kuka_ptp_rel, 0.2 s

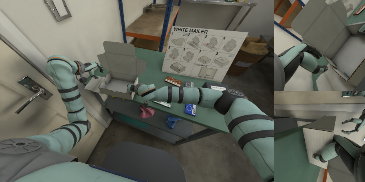R joints 76 23 -80 99 33 -58 26, 492 133 35, 71 1 -70, 1 100 2, 4, tips 13 26 104, 17 43 105, 4 43 105. L joints 28 17 29 125 80 -128 31, 480 341 124, 23 -6 -97, -94 24 -24, 34, tips 13 -16 104, 18 -62 105, 4 -63 105. Torso joints 236. Base. Camera 138 28 501, 57 14 -81, 21 -98 -2

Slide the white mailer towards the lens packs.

R: PTP_REL {A1 0.31, A2 -0.92, A3 -0.08, A4 -0.63, A5 0.32, A6 -0.59, A7 0.07}
R: GRIP(0.0)
L: PTP_REL {A1 -0.35, A2 0.21, A3 0.96, A4 -0.36, A5 0.65, A6 0.37, A7 -0.77}
L: GRIP(34.7)
SET_base({forward 7.1, left -49.6, turn_left 1.92})
